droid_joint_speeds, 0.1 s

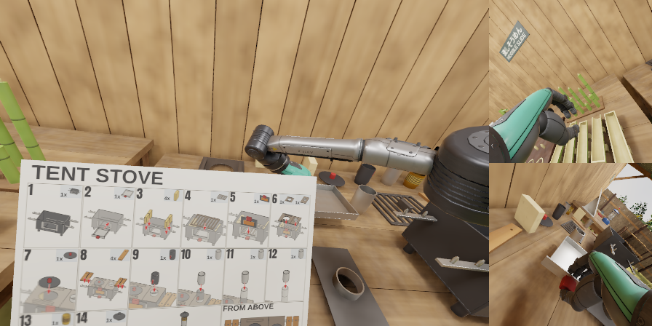R joints 133 36 -118 82 -105 110 -45, 636 -323 86, -2 -19 -98, -10 -98 19, 25, tips 18 26 124, 21 66 126, 4 65 125, -13 65 121, -28 61 109. L joints 36 58 51 126 72 -95 10, 479 435 322, 48 -1 -88, -88 0 -48, 20, tips 15 -30 124, 24 -64 125, 6 -65 125, -10 -41 66, -21 -39 60. Torso joints 49. Base. Head -17 6. Camera 286 -28 414, 82 -30 -50, -27 -96 13

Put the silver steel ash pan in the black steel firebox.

[0.00, 0.00, 0.00, 0.01, 0.00, 0.01, 0.00, 0.90, 0.000, 0.000, 0.000, 0.000, 0.000, 0.000, 0.000, 0.000, 0.000, 0.000, 0.000, 0.000, 0.000, 0.000, 0.000, 0.00, 0.00, 0.01, 0.00, 0.00, 0.00, 0.00, 0.79, 0.000, 0.000, 0.000, 0.000, 0.000, 0.000, 0.000, 0.000, 0.000, 0.000, 0.000, 0.000, 0.000, 0.000, 0.000, 0.000, 0.000, 0.000, 0.00, 0.00, 0.00]
